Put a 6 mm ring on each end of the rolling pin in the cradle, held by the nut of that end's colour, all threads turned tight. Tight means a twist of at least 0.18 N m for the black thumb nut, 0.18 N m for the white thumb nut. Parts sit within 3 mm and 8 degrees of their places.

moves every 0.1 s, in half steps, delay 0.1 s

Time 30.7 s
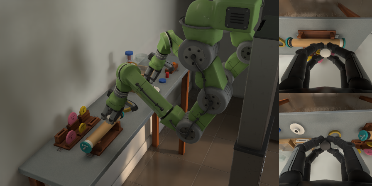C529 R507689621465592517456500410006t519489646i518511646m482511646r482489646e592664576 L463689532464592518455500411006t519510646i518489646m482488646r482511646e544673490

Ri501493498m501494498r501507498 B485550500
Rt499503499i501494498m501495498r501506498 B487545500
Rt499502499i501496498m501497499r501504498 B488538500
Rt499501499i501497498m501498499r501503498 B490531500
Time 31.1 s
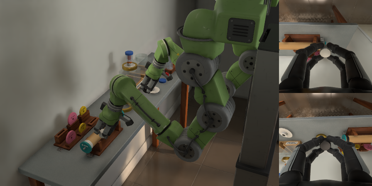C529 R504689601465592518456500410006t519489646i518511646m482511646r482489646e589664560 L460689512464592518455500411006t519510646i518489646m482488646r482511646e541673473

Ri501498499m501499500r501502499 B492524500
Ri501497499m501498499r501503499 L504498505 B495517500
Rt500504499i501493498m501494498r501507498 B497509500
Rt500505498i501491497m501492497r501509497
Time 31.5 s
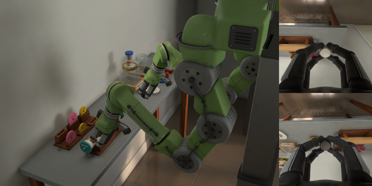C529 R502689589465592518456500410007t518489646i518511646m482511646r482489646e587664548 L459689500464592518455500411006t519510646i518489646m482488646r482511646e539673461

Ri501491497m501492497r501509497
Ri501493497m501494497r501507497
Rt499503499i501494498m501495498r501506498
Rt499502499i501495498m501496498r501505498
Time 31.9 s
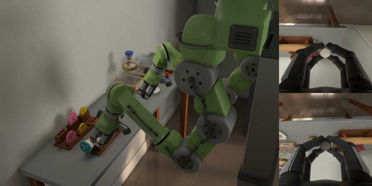C529 R502689590465592517456500410005t519489646i518511646m482510645r482489646e587664548 L459689501464592518455500411006t519510646i518489646m482488646r482511646e539673461

Ri501495498m501496499r501505498
Ri501496498m501497499r501505498
Ri501496498m501496499r501505498
Ri501495498m501496498r501505498
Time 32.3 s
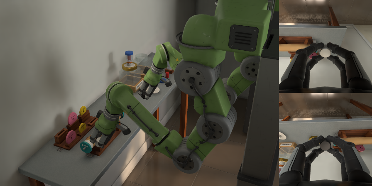C529 R502689589465592517456500410006t519489646i518511646m482511646r482489646e587664548 L458689500464592518455500411006t519510646i518489646m482488646r482511646e539673461

Ri501494498m501495498r501506498
R491498505509494503500t499503499i501493497m501494498r501507497 L492498502497506509500
R473496514525484507500i501493497m501494498r501507497 L473498508488516524500
R463496522538476510500i501493497m501494498r501507497 L460496514483524534500
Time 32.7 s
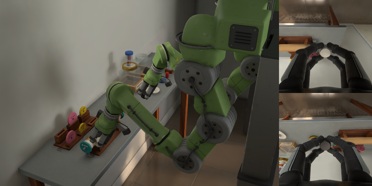C529 R501689590463591519458502409006t519489646i518511646m482511646r482489646e587664548 L458689501462591517454498411006t519510646i518489646m482488646r482511646e539674461

R457494523541474513500i501494498m501495498r501507497 L457494517480526539500
R457494523541476513500i501494498m501495498r501507497 L458494519481524541500
R458494521543476512500i501494498m501495498r501507497 L460494518483524541500
R460494520544476514500i501494498m501495498r501506498 L460494518485524540500
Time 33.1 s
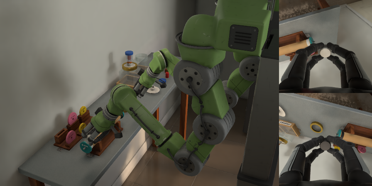C529 R490688596451578539475530408006t519489646i518511646m482511646r482489646e589668547 L446688505439578514442468425006t519510646i518489646m482488646r482511646e542676460

R462494520544476514500i501494498m501495498r501506498 L461494516483522542500
R461492518544476516500i501494498m501495498r501506498 L463494515483522542500
R463492517544476516500i501494498m501495498r501506498 L463494515483522542500
R467492516544478516500i501494498m501495498r501506498 L467494516484522544500
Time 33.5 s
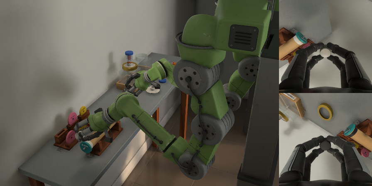C529 R481686601436558551487557419006t519489646i518511646m482511646r482489646e592671546 L437687509421559517444443440006t519510646i518489646m482488646r482511646e546678457

R471492515546478515500i501495498m501495498r501506498 L471492515484524544500
R474490512546478515500i501495498m501496498r501506497 L475492514483524547500
R479490508547476517500t499502499i501495498m501496498r501506497 L478492511483522547500
R483490507549476517500i501495498m501496498r501505498 L481492508485522546500
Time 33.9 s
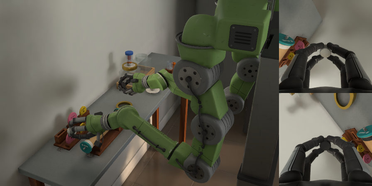C529 R474684604424536554491577437006t519489646i518511646m482511646r482489646e594673546 L430685512410537525456422456006t519510646i518489646m482488646r482511646e549678455

R488490503549478517500t499503499i501494498m501495498r501506498 L487492506485522546500
R494492502540482515500t499504499i501493497m501493498r501507497 L493492504487518539500
R498494501526486511500i501492497m501493498r501508497 L499494502491514528500
R500494500519490507500i501492497m501493498r501508497 L502496499493510519500
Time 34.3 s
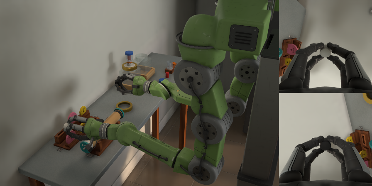C529 R471682605412507548490594467006t518489646i518511646m482511646r482489646e596674544 L427682515408509537480406472006t519510646i518489646m482488646r482511646e552679454

R502496499516494506500i502493497m502494497r501507497e499484498 L502496499494506516500
R502496499516494506500t499503499i502495498m502496498r502506498 L502498499494506516500
R502496499514494506500t499502499i502496498m502497498r502505498 L500500500496508516500
R502494499519490507500i502497499m502497499r502504499 L499494498494508521500
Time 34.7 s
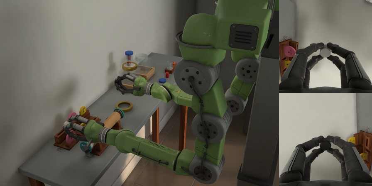C529 R471681605410498543487597478006t518489646i518511646m482511645r482489646e595672544 L427682515409499542490403477006t519510646i518489646m482488646r482511646e553678455

R501490498533484511500i502496498m502497499r502504498 L499486498489514533500
R501488496544480514500i502495498m502495499r502505498 L504488499485520540500
R501486496546478515500t500503499i502494498m502495498r502506498 L505492503484524544500
R501488496546476514500i502493498m502494498r501507498 L503488503485522546500
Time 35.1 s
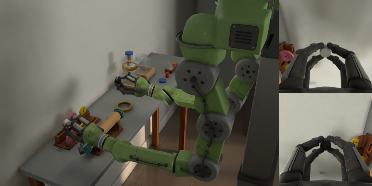C529 R470678604407483532482598498006t518489646i518511646m482511646r482489646e592671544 L427680515415484551509402484006t519510646i518489646m482488646r482511646e551677456

R501488496546476514500i502494498m502494498r501506498 L504488501485522546500
R503486497548476515500i502494498m502495498r502506498 L504488499483524547500
R505484496548474515500t499502499i502495498m502496499r502505498 L504486499483524547500
R505482496548474515500i502496498m502497499r502504498 L506484498483524547500
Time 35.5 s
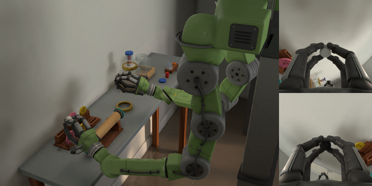C529 R471675603406465503468589531006t519489646i518511646m482511646r482489646e582674552 L428677516438463569544411492006t519510646i518489646m482488646r482511646e539679461

R503482497550472512500t499501499i502496498m502497499r502504498 L506484498483526547500
R504482499550470512500i502496499m502497499r502504499 L503484497480528546500
R506482498550470512500t499503499i502495498m502495498r502506498 L503482497479528548500
R506480498551470512500t499505499i502492497m502493497r502509497 L503482497479528548500
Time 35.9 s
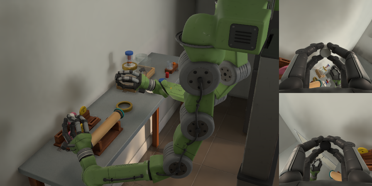C529 R472672601413462470451570552006t519489646i518511646m482511646r482489646e572673565 L430674516467457584571430492006t519510646i518489646m482488646r482511646e522677461

R506478500551468512500t499505498i502492496m502492496r502509496 L505482494479530548500
R506478500551466512500i502492497m502493497r502508496 L505480494479532548500
R506478498554464513500t499503499i502494498m502495498r502506497 L505480494479534548500
R506478498554464513500i502494498m502495498r502506498 L503480495477534551500
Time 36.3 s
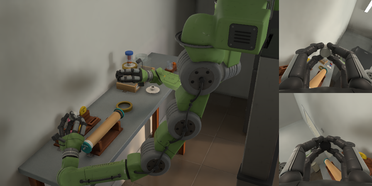C529 R473669600424471441435547560005t519489645i518510645m482510645r482490646e565669577 L432671516496463593587453485006t519510646i518489646m482489646r482511646e508673459

R504478501554466513500i502493498m502494498r502507498 L501480496478534552500
R501480502556466513500i502493497m502494498r502507497 L501480498478534552500
R497482503556464515500i502495498m502495499r502506498 L499482498476534553500
R497484503548470513500t499502499i502496498m502496499r502505498 L496486499480528546500
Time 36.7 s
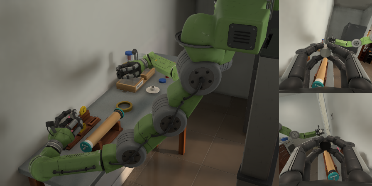C529 R474666600447498415415512552005t518489646i518510646m482511646r482489646e551655593 L433669515534488593593488465006t519510646i518489646m482489646r482511646e485659458

R498490501527484507500i502496498m502497498r502504498 L498490501488516524500
Ri502497499m502497499r502504499
Ri502496499m502497499r502504499
Rt500503499i502495498m502495498r502506498 L504496499501500502500
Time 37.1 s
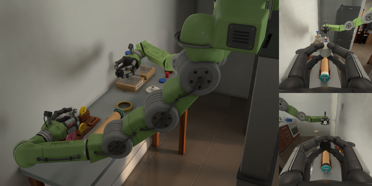C529 R473665601456510411410500544006t518489646i518511646m482511646r482489646e549651596 L432668515544500590590499456006t519510646i518489646m482489646r482511646e481655459

R504498499i502494498m502495498r502506498
Ri502495498m502496498r502505498
Rt499502499i502495498m502496499r502505498 L502498499
Ri502496498m502497499r502505498
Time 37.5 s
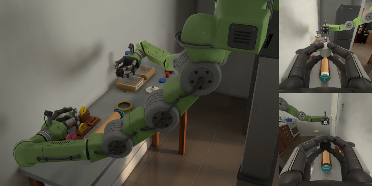C529 R474665600456510411410500544006t519489646i518511646m482511646r482489646e548651596 L432668515544500590590500456006t519510646i518489646m482489646r482511646e481654459

Ri502496498m502497499r502504498 L506496500
Ri502496499m502496499r502505498
Ri502495498m502495498r502506497 L506496498
Rt499503499i502493498m502494498r502507497
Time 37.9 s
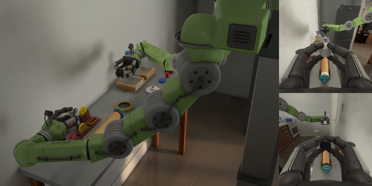C529 R474665600456510411410500544006t519489646i518511646m482511646r482489646e548651596 L432668515544500590590500456006t519510646i518489646m482489646r482511646e482655459

Ri502494498m502494498r502506498
Ri502494498m502494498r502506498
R502502499i502494498m502495498r502506498 L502502499
R504512499i502495498m502496498r502506498e497510503 L504512499e496510501
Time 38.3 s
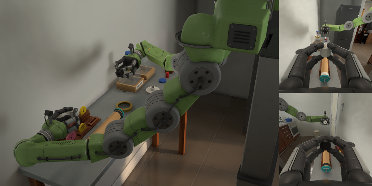C529 R473665601456510411410500544006t518489646i518511646m482511646r482489646e548651596 L432668515544500590590500456006t519510646i518489646m482489646r482511646e482655459

R504522499t499502499i502495498m502496498r502505498e497524503 L504522499e496524501
R504532499i502496498m502496498r502505498e497536503 L504532499e496534501
R502540499i502496498m502496499r502505498e497538503 L502540499e494534500
R502550499t500503499i502495498m502495498r502506497e497538503 L501550498e492534500
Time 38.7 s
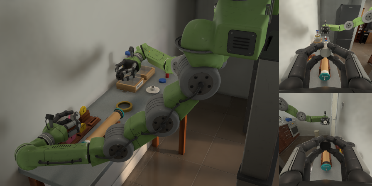C529 R474672601456510411410500544006t518489646i518511646m482511646r482489646e548658596 L433674515544500590590500456006t519510646i518489646m482489646r482511646e482662459

R501546498i502494498m502494498r502507497e497538503 L501546498e494536500
R503538497t499504499i502493498m502494498r502507497e496538501 L504538499e496538501
R504538499i502493497m502493497r502507497e499538502 L504538499e496538501
R504538499i502493497m502494497r502507497e497538503 L504538499e496538501
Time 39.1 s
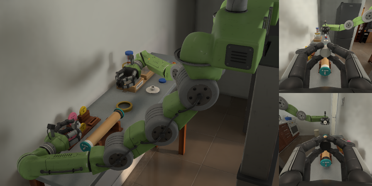C529 R473682600456510411410500544005t519489646i518511646m482511646r482489646e548667596 L432684515544500590590500456006t519510646i518489646m482489646r482511646e481671459

R504540499i502494498m502494498r502507498e497538503 L504540499e496538501
R502538499t499503499i502495498m502495499r502506498e497538503 L504538499e496536501
R502538499i502495498m502496499r502506498e497538503 L501538498e496536499
R502538499t499502499i502495498m502496498r502505498e497538503 L501538498e496538499
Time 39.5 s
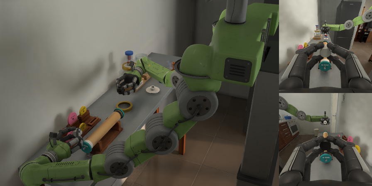C529 R474691601456510411410500544006t518489646i518511646m482511646r482489646e548676596 L433693515544500590590500456006t519510646i518489646m482489646r482511646e481680459

R503540497i502496498m502497498r502504498e498540501 L504540499e496538501
R503536497i502497499m502497499r502504499e498538501 L504536499e496538501
R504534499t500501499i502497499m502497499r502504498e497538503 L504534499e496536501
R502536499t500502499i502496498m502496499r502505498e497536503 L502534499e496536501
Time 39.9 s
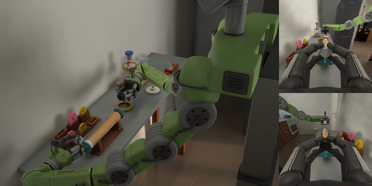C529 R474699600456510411410500544006t518489646i518511646m482511645r482489646e548683596 L433701515544500590590500456006t519510646i518489646m482489646r482511646e481686459

R502538499i502495498m502496498r502505498e497536503 L502538499e496538501
R504538499t499504499i502493498m502494498r502507498e499540502 L502538499e496538501
R504540499i502492497m502493497r502508496e499540502 L503540497e496538501
R502538499t499504498i502492497m502493497r502508496e497538503 L503538497e496538501
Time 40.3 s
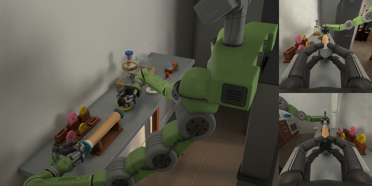C529 R474707601456510411410500544006t519489646i518511646m482511645r482489646e548692596 L432710515544500590590500456006t519510646i518489646m482489646r482511646e481695459

R502530499i502494497m502494498r502507497e497538503 L504530499e498540501
R502518499t499503499i502494498m502495499r502506498e498530501 L502520499e498532501
R504508499i502494498m502494498r502507498e498514501 L502508499e496514501
Rt499504499i502492497m502493497r502508497
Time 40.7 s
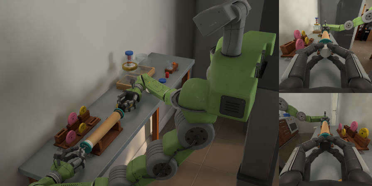C529 R473714601456510411410500544005t519489645i518511646m482511646r482489645e548700596 L433717515544500590590500456006t519510646i518489646m482489646r482511646e482704459

Ri502493497m502494497r502507497
Rt499503499i502495498m502495498r502506498
Rt499502499i502496498m502497499r502505498
R501500498501500502500i502496498m502497499r502504498
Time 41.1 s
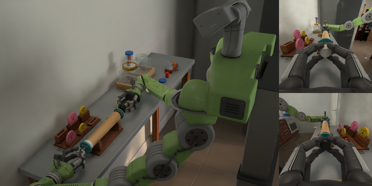C529 R474714601456510411410500544006t519489646i518511646m482510645r482489646e548701596 L433717515544500590590500456006t519510646i518489646m482489646r482511646e482704459

R501500498511498522500t499501499i502497498m502497499r502504498 L504500499492500481500
R501498498526494551500t499502499i502496499m502497499r502504498 L504498501481500458500
R503498497537490577500t500503499i502495498m502495498r502506498 L504498501471500438500
R503498495544488591500t500505498i502492497m502492497r502509497 L504498501463500425500
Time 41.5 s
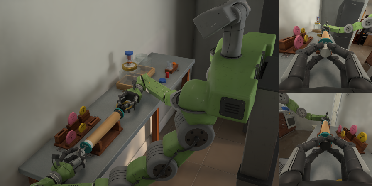C529 R473715600456511411413471539006t518489646i518511646m482511646r482489646e548702596 L433717515544500590587477457006t519510646i518489646m482489646r482511646e482704459

R501498496545488595500i502491497m502492497r502509497 L505500503461500418500
R501498496545488597500i502492497m502493497r502508497 L505498503460500416500
R503498495546488599500i502493498m502494498r502508497 L504498501460500416500
R503498495545488597500t499503499i502494498m502494498r502507497 L504500501461500418500
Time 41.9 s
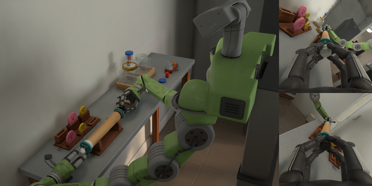C529 R473714600457510410455411511005t519490645i518510646m482510645r482489646e548704595 L433717516544500590554420473006t519510646i518489646m482489646r482511646e482703460

R501502496545488597500i502494498m502495498r502507497 L505498503461500418500
R501506498546490599500i502494498m502495498r502506498 L505498503461498418500
R501508498543490589500t499502499i502495498m502496498r502505498 L504498501463498425500
R501508498538492578500i502495498m502496498r502505498 L504498501468500434500
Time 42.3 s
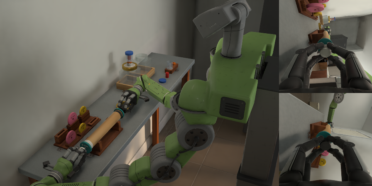C529 R473715599457510410527406477005t519489646i518511646m482510646r482489646e548705595 L434717517543500590496400502006t519510646i518489646m482489646r482511646e483703460

R501506498526494553500i502495498m502496498r502505498 L504498501481500458500
R501502498511498522500t499503499i502495498m502496499r502506498 L502498499493500483500
Ri502494497m502495498r502507497
Ri502494497m502494498r502507497
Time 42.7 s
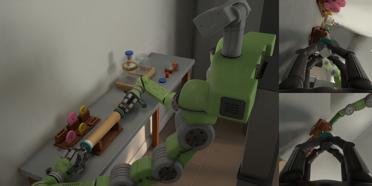C529 R473717599457510410555424465006t519489646i518511646m482511646r482489646e548705595 L434717517543500590471405514006t519510646i518489646m482489646r482511646e483702460

Ri502494498m502494498r502507497
Ri502494498m502494498r502507497
R504498499t499504499i502494498m502495498r502507497
R504498501i502494498m502495498r502507498
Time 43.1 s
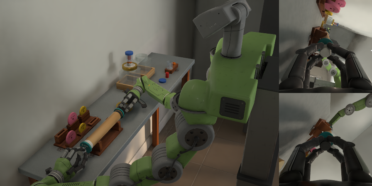C529 R473717599457510410554424465006t519489646i518511646m482510646r482489646e548706594 L434717517543500590471405514006t519510646i518489646m482489646r482511646e483702460

Rt499503499i502494498m502495498r502506498
Rt499502499i502495498m502496498r502505498
Ri502496499m502497499r502504498
Rt500501499i502497499m502498499r502503498
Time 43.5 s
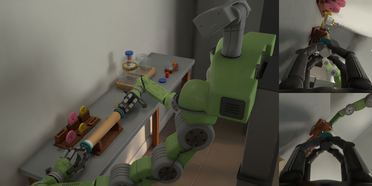C529 R473717599457510410554424465006t518489646i518511646m482511646r482489646e549705595 L434717517543500590471405514006t519510646i518489646m482489646r482511646e483702460

R501498498501500502500i502497498m502498499r502504498
R501498496t499502499i502496498m502497499r502505498 L505498503499502498500
R498498494t499504499i502493498m502494498r502507498 L506498507
R498498494t499506498i502490496m502491496r502511496 L504498507
